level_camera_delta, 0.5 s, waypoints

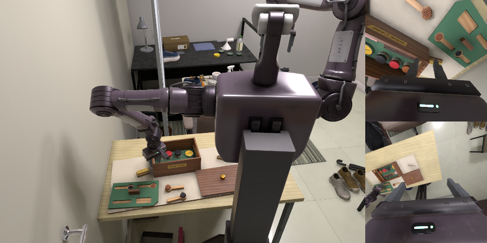R 405 421 1096, 0 100 0, 100 0 -10, 110. L -177 938 911, -9 99 14, -82 0 -57, 37. Base. Camera 1878, -2 60 80, 100 3 0

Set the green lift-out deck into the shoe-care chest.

R500500500 L429509430492424489500
